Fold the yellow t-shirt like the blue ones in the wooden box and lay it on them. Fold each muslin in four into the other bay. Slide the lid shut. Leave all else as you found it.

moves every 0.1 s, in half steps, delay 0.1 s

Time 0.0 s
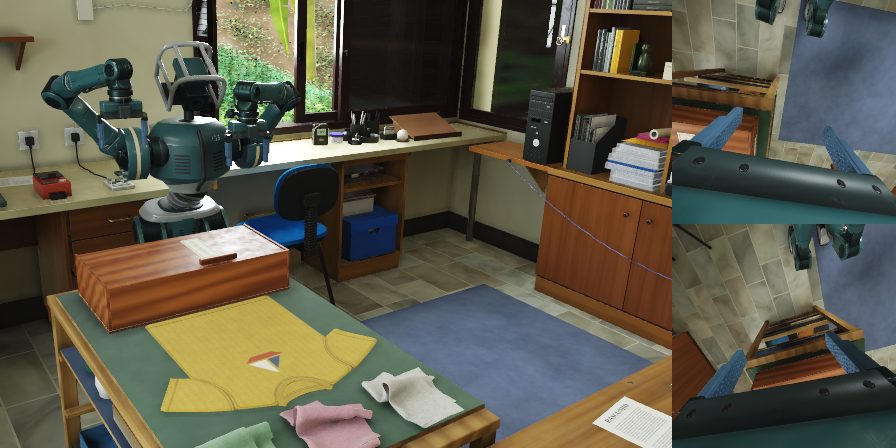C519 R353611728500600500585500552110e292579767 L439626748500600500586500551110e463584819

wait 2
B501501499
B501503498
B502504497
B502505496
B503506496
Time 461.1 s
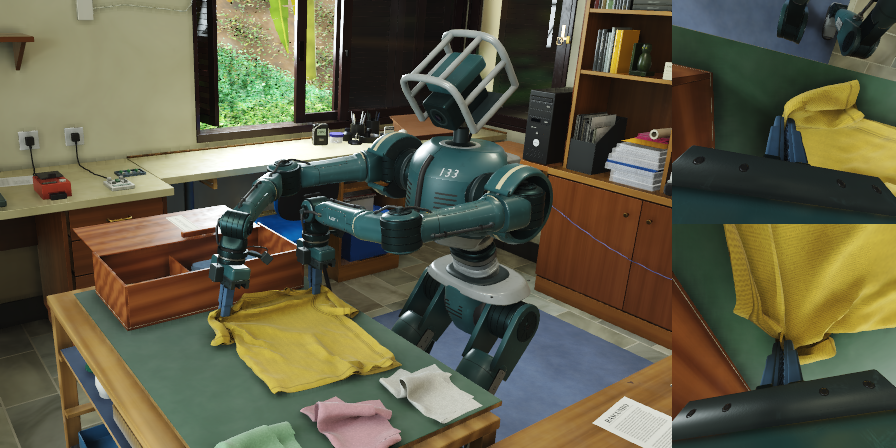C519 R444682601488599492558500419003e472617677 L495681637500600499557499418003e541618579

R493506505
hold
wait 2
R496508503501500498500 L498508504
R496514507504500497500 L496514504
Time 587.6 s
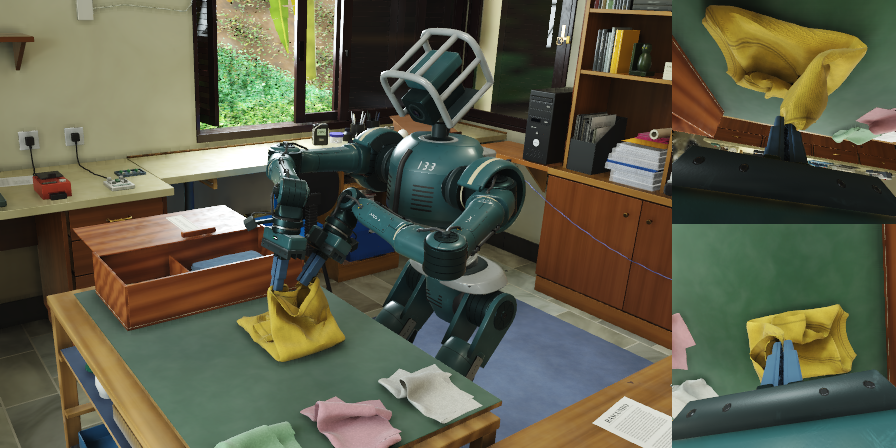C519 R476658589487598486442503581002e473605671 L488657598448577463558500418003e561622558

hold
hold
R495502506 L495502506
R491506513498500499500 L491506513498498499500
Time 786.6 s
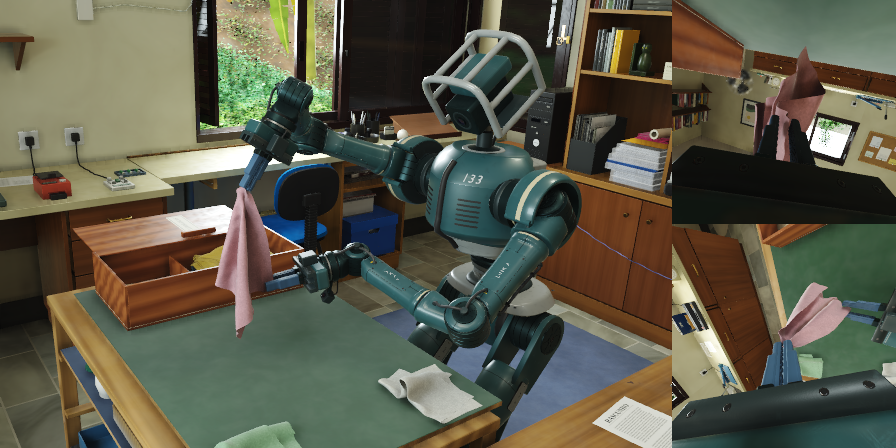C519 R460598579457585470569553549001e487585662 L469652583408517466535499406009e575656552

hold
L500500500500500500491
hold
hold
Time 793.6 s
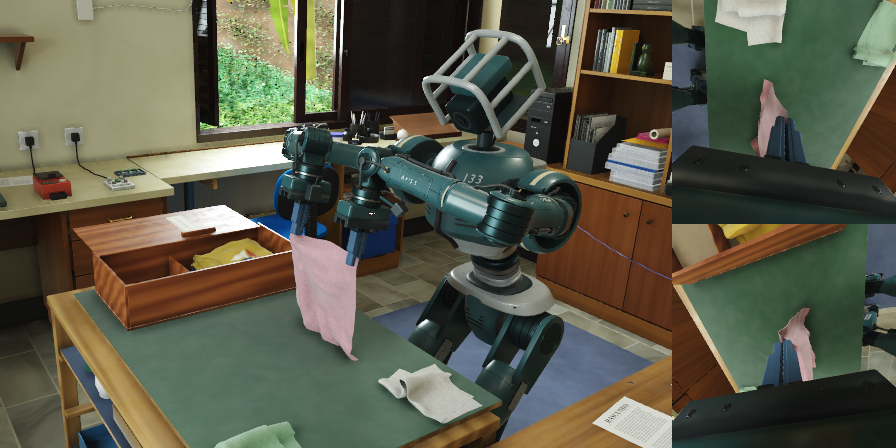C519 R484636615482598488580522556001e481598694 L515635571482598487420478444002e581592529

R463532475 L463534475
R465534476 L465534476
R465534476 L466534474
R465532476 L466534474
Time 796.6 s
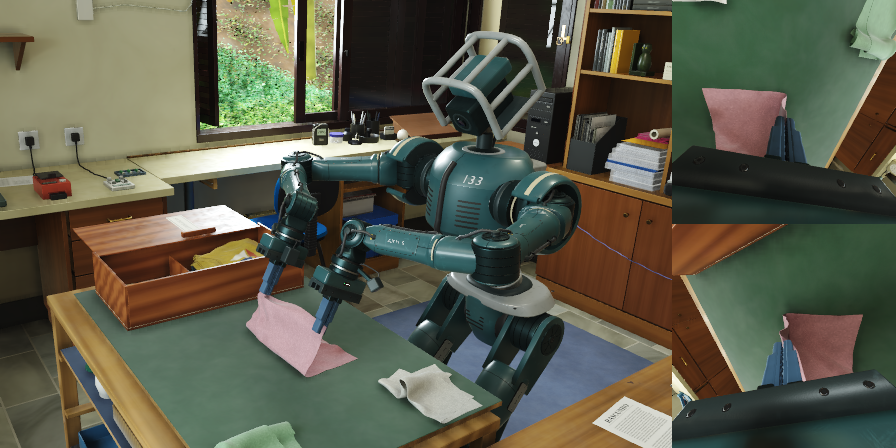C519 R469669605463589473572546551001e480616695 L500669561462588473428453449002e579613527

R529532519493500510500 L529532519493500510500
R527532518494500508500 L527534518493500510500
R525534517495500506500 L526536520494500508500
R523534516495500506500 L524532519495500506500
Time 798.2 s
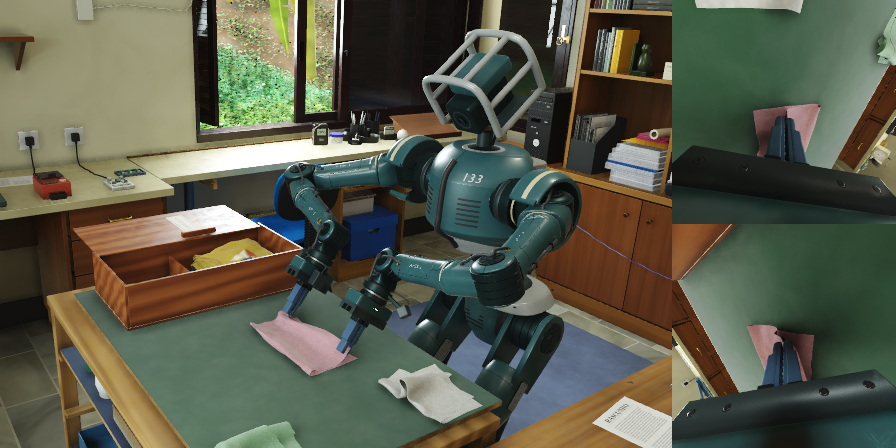C519 R480684613452581466566559547001e483625701 L512684569452581467434441453002e581622528

R501498503 L508500506497500501500
R501498503 L508500506
R501498503 L506500505
L505500503
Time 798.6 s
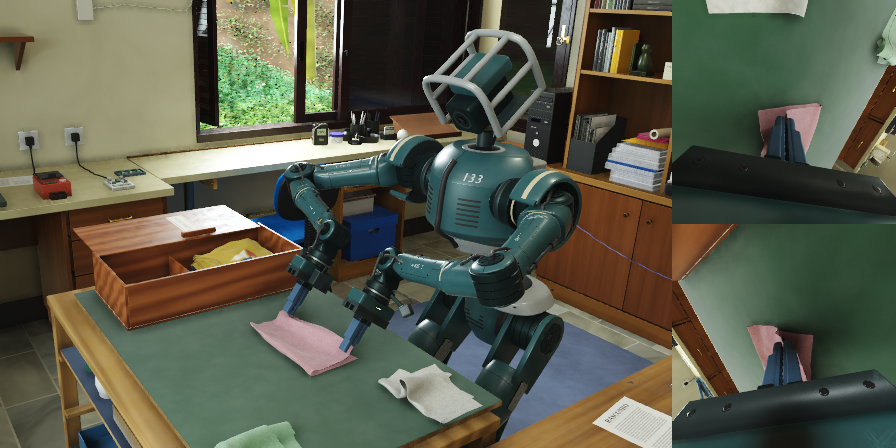C519 R480684613452581466566559547001e483625702 L514684570452581466434441454002e580622528

L505500503
hold
hold
hold
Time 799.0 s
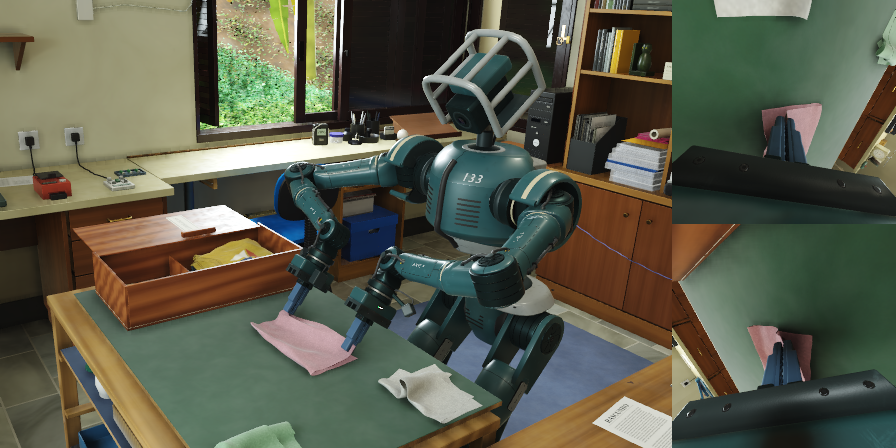C519 R481684613452581466566559547001e483625702 L515684571452581466434441454002e581622528

R500500500500500500531 L498500499500500500526
hold
L500500500
hold
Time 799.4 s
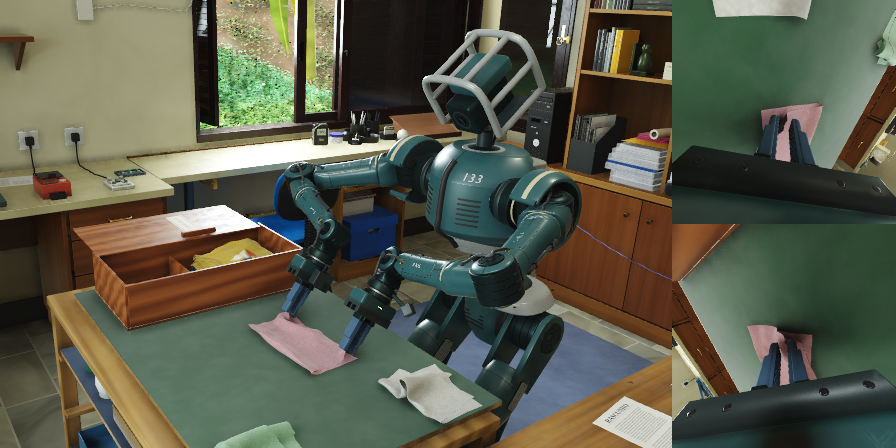C519 R481684613452581466566559547020e483625702 L514684571452581466434441454025e581622528

hold
hold
hold
hold
R512494508501500498500 L509494505
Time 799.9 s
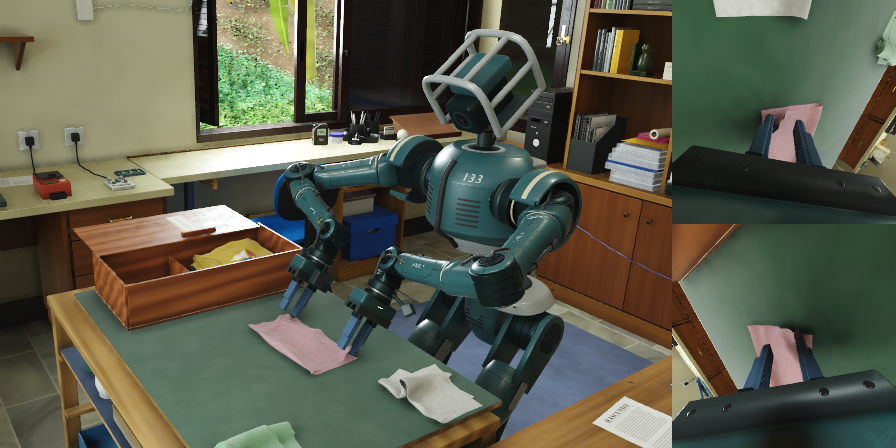C519 R481684613452581466566559547032e483625702 L514684571452581466434441454028e581622528

R523488516 L518488509501500498503
R535480524501500498500e499486511 L528480516502500496500e502486496
R538476526504500497500 L536476518503500495500e503484495
R530470520504502496500 L536472514504500496500e509482491
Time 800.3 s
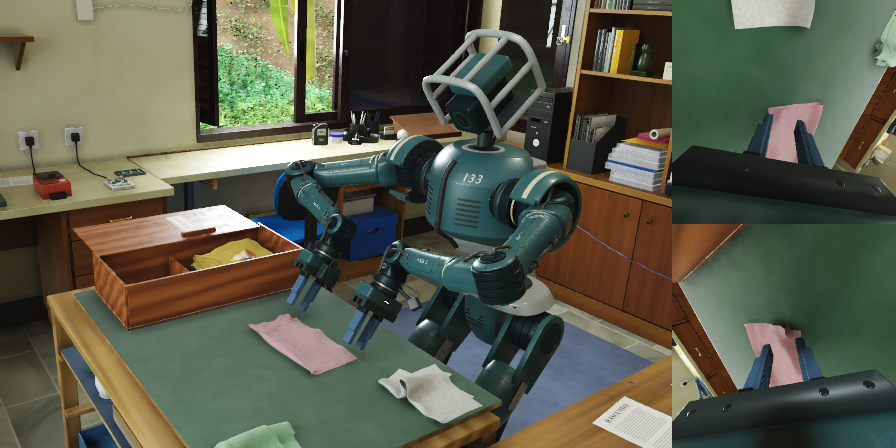C519 R487680618453582467567557548032e483622704 L520681574453582467433443453031e581620527

R518468509505504494500 L530466506505500494500
R510466498506506492500 L530462499506500492500
R507464490505512489500 L529460492507500490500
R505464485505518489500 L530458484508500488500
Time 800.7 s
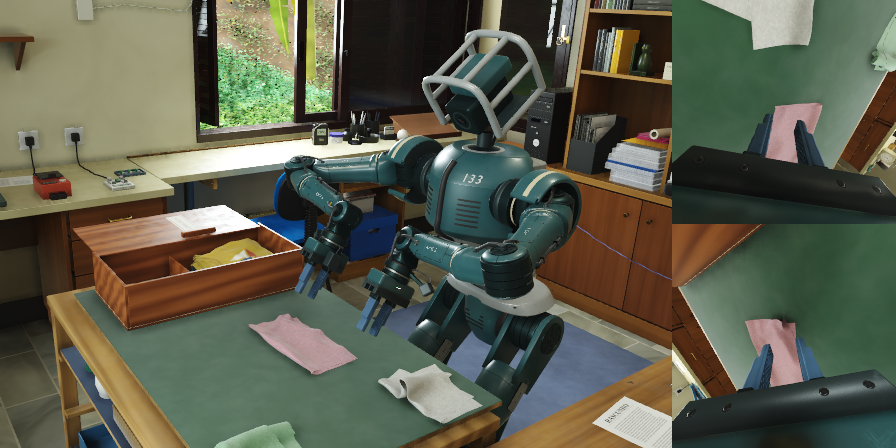C519 R490674619456585472571552547032e482620703 L526674574457585470430448451031e584616525

R507464481506522488500 L530456480508500488500
R511464479507526486500 L531456478508500488500
R512464477507530486500 L532456476509500487500
R513466475505532485500 L532458471509500487500
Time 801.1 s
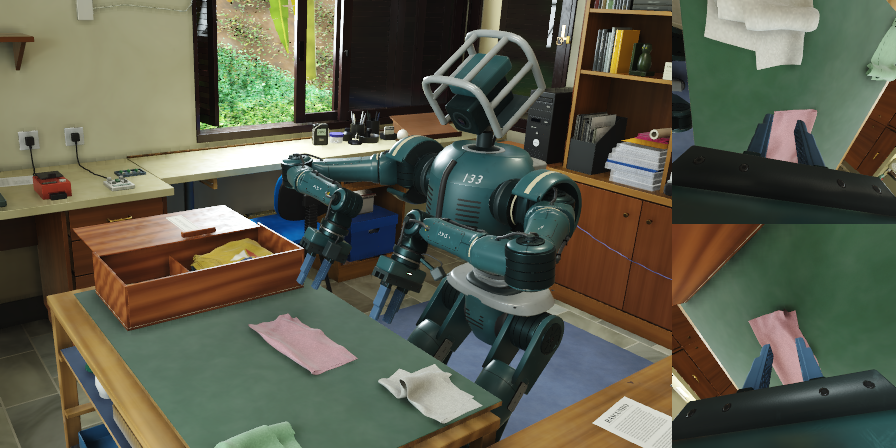C519 R492665614461591485585541533032e480616690 L534663569466591476426458448031e595609519

R514470473505532485500 L532462471509500487503
R516474472504532484500 L532466471509500487500
R514478471503532486500e502486452 L531470471508500488500
R512486472502530487500e503480459 L531476471508500488500
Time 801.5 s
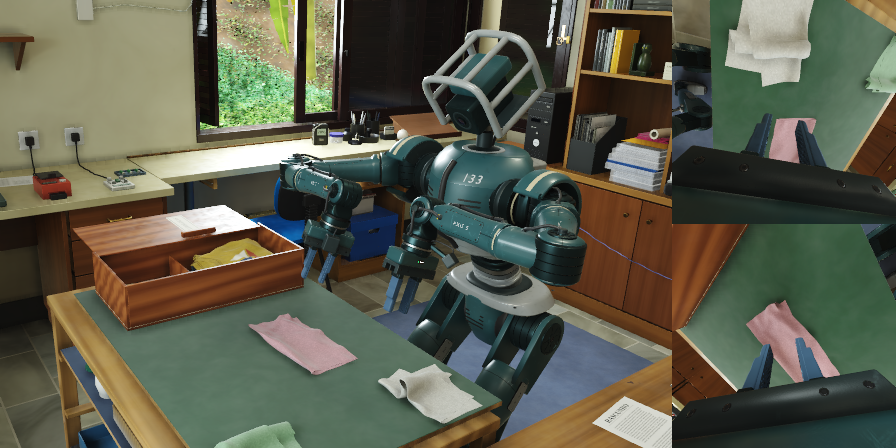C519 R495659608470595496594530512032e480613678 L541655562474595483422469446034e605605516

R511492474501528489500e504474462 L530482472507500490500
R511496474499528488500e504482466 L528486476505498491500
R511500474498528490500 L528490476505500491500
R509500473498526490500 L528492476505500491500
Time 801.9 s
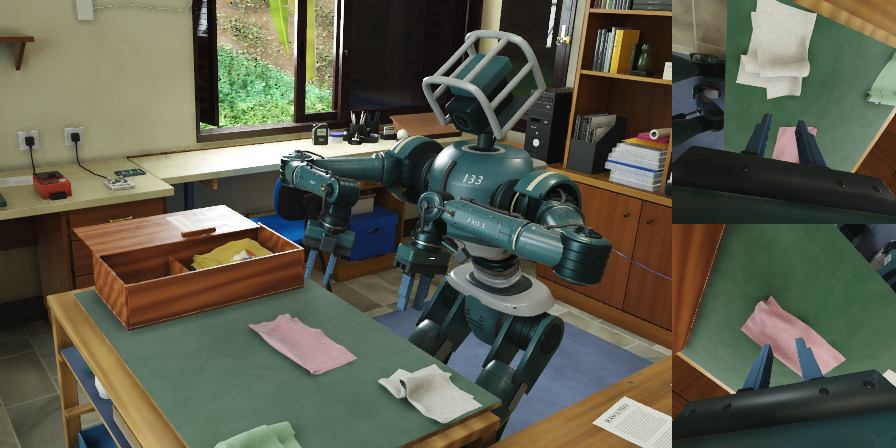C519 R498658603477597502597523492032e481610670 L547652557481597487420477444034e614604515

R510502471498526490500 L528494476506500492500
R509502469498526490500 L527492478506502492500
R509502469497526492500 L527492478506502492500
R509502469497526492500 L528494476504502493500
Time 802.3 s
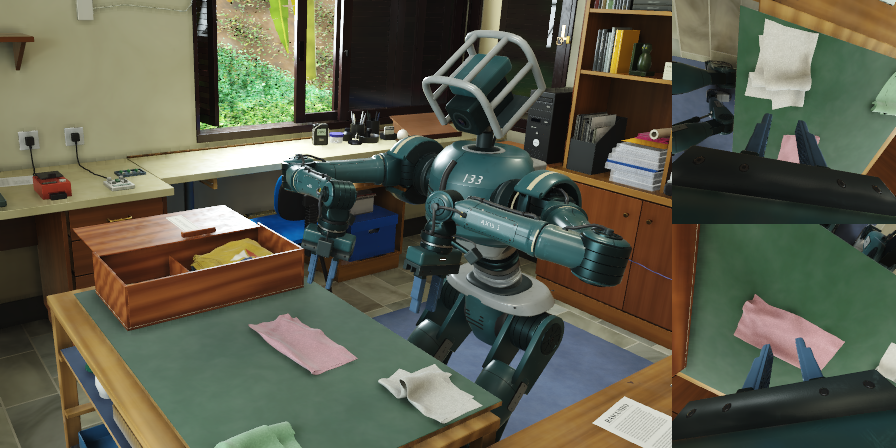C519 R499658597484599505595516475032e482611665 L552650552486599491419483444034e620604514

R508504466497528492500 L528494476504502493500
R508504466497528492500 L525494477504502493500
R508504466495526493500 L525494477504502493500e533494501
R507506463494526495500 L526496475505502494500
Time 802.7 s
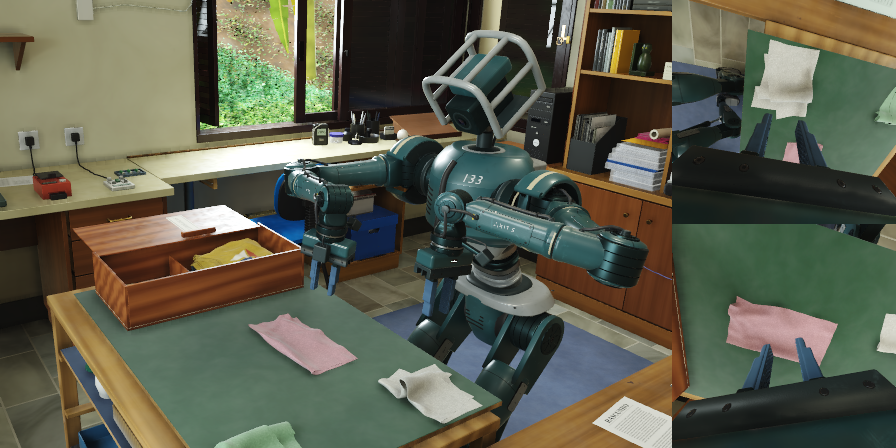C519 R501659589492600505588510453032e485613657 L558649547492600494417490445034e629604514

R508508462496528496500 L526496475505504494500
R508510462496528494500 L528498476504504493500
R506512461496528494500 L526498475503502495500
R506514461496528496500 L525498477503502495500
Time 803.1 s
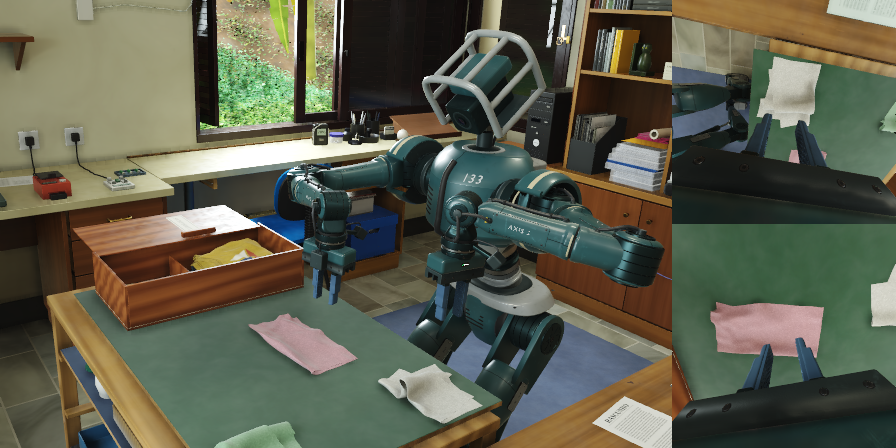C519 R503661580497600504576505435032e488615651 L564648541496600498415495447034e636605515

R506514461495528497500 L523498476503504495500
R505514462495526497500 L522498478502504496500
R504514466495522497500 L520498479502504496500
R505512473496518498500 L515498483
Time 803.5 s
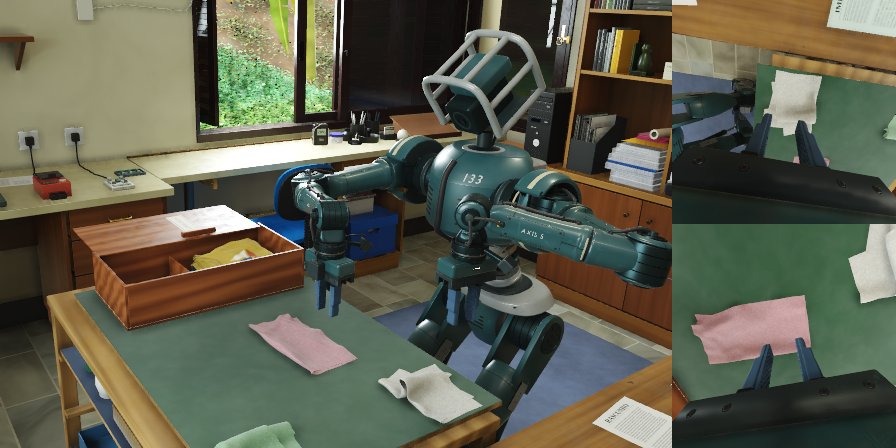C519 R504664572500600501562501422032e492617645 L569648536499600500414499449034e641605516

R504508479498512499500 L510500489
R501504489498506499500 L505500494501500498500
hold
R500500500500500500500
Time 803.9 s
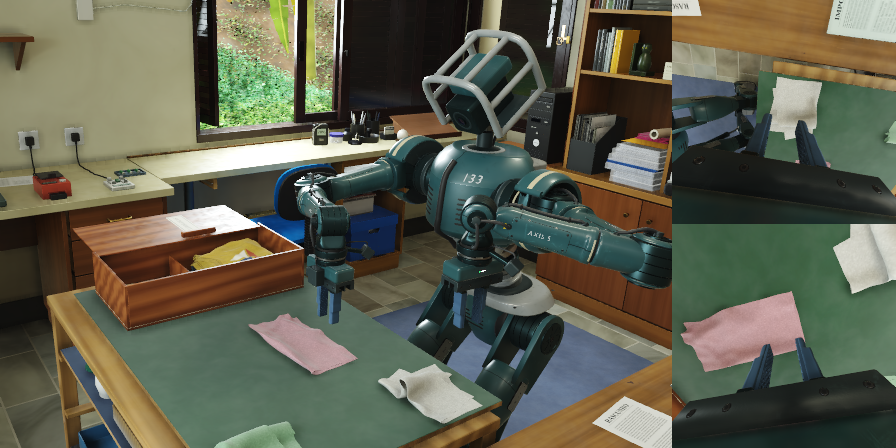C519 R505665570500600500558500418032e493618643 L570648535500600500414500450034e643606517

hold
R502502501
R502510501
R503522499
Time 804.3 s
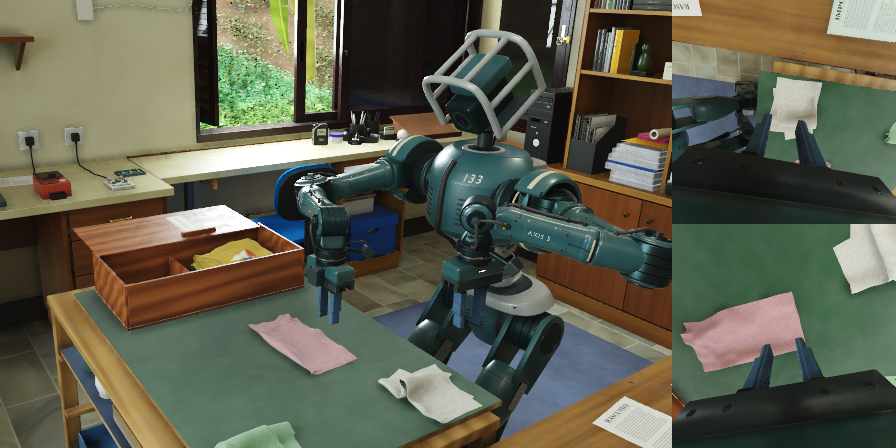C519 R505666570500600500558500418032e493618643 L570648535500600500414500450034e642606517

R506536496e503512499
R510546498
R510554498
R512558499
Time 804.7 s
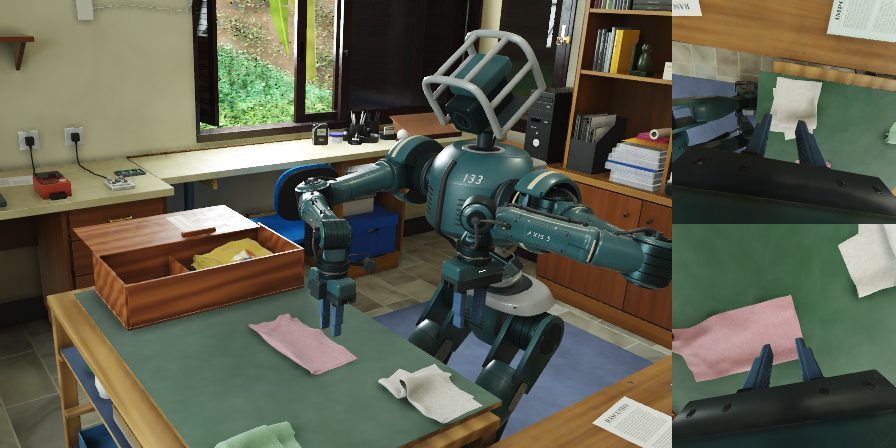C519 R507676569500600500558500418032e494622643 L570648535500600500414500450034e642606517

R510556498
R510550498499500502500
R508540497
R507528499
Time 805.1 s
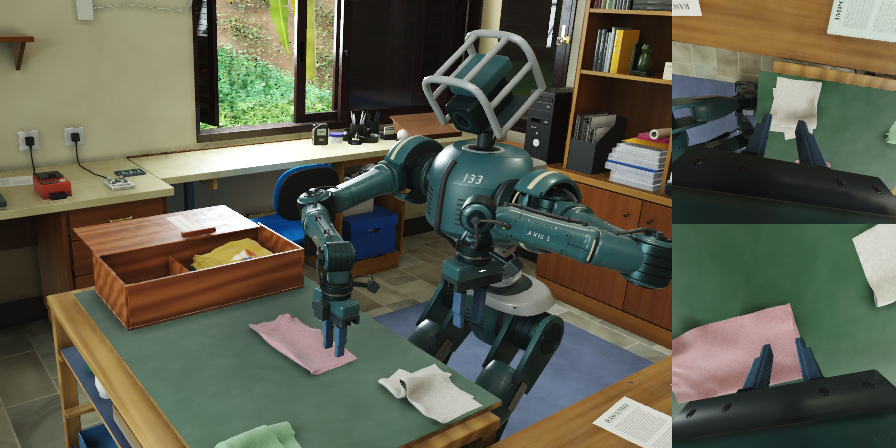C519 R509686569500600500558500418032e495627642 L570648535500600500414500450034e642606517

R503514499
hold
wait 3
R500502500
R500504500
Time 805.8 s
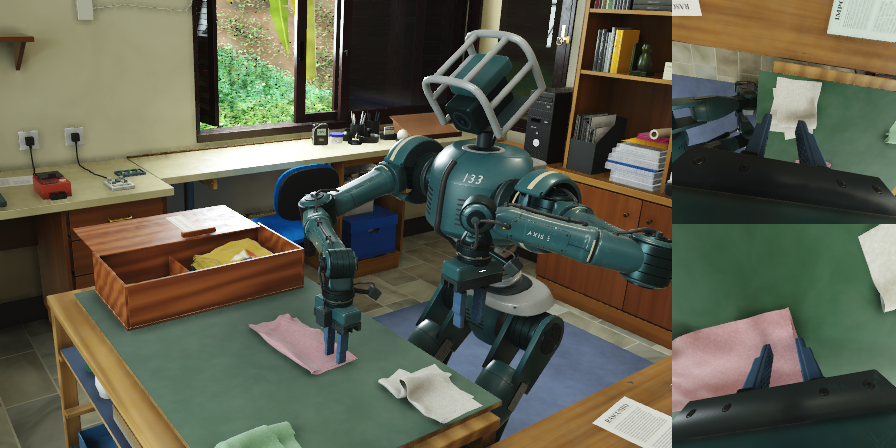C519 R509688569500600500558500418032e496629642 L570648535500600500414500450034e642606517

R500506500
R500504500
R500504500
R500504500
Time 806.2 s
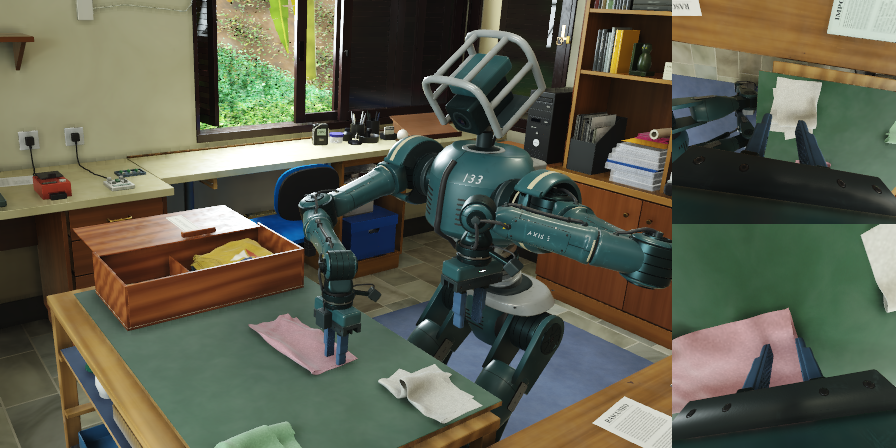C519 R509689569500600500558500418032e496629642 L570648535500600500414500450034e642606517

R500504500
R499504502500500500495
R498506504
R498504504500500500493
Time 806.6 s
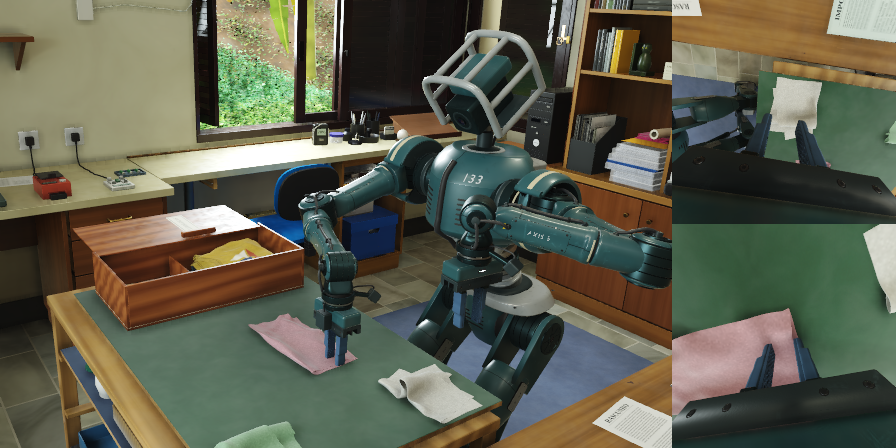C519 R509690569500600500558500418027e496630642 L570648535500600500414500450034e642606517

R497504505
R496504504500500500495
R496504504
R495506506502500501494
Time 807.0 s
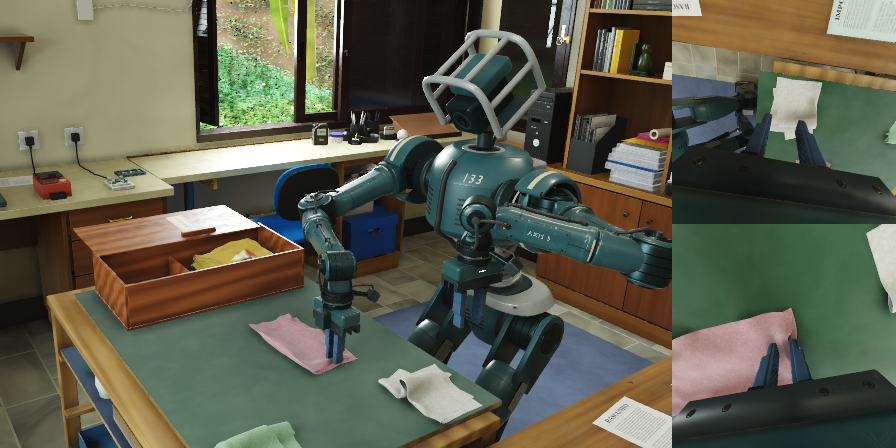C519 R509690569500600499558500418016e496630643 L570648535500600500414500450034e642606517

R495506506
R495504506501500498497
R495504506
R497504505500502500495
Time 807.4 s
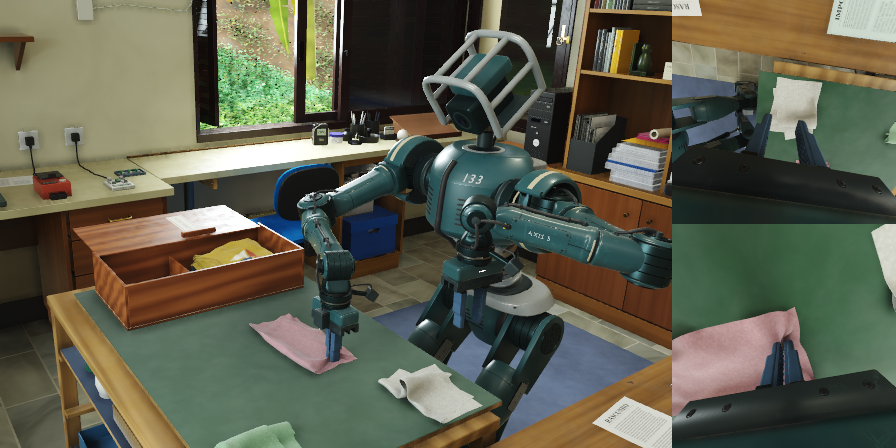C519 R508690570500600500558499419004e495630644 L570648535500600500414500450034e642606517

R497504505
R497506505502500501500
hold
hold
R499504502
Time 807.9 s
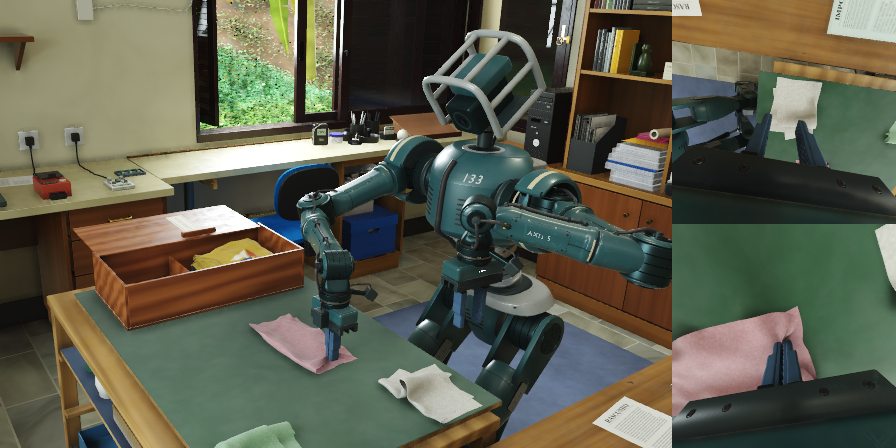C519 R508690571500600500558500418002e495630645 L570648535500600500414500450034e642606517

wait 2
R499502502
R499500502500500500510
R500498500502500501505
R501494498502500501507
R502494496
R502494496502500501513
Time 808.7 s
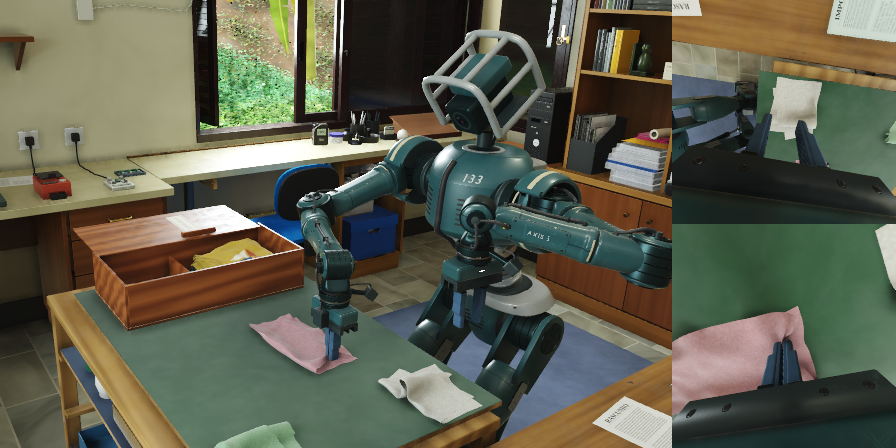C519 R508689571499600501558501418003e495630644 L570648535500600500414500450034e642606517

R503496495
R503498495502500501509
R504500493501500503500
R505500494503500504509
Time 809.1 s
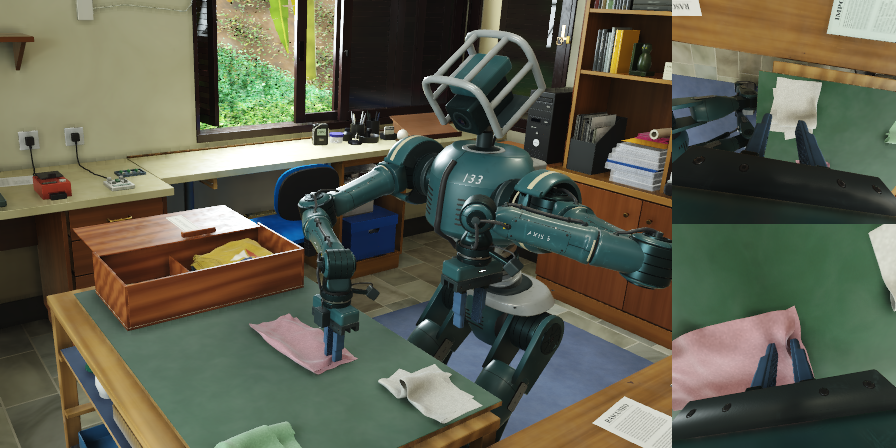C519 R508689570499600502558502418023e496629643 L570648535500600500414500450034e642606517

R505498494
R503498495502500501505
R503500495502500501500
R504502496
